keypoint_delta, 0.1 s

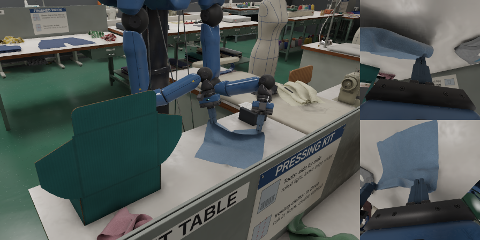R 182 609 1178, 24 92 -29, -90 33 29, 1. L 385 611 1113, -17 83 -54, 94 -3 -34, 1. Base. Camera 724, 1 46 89, 100 -3 0

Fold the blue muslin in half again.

R496497490496502501504499499 L496496488497502506506502503 B500500500
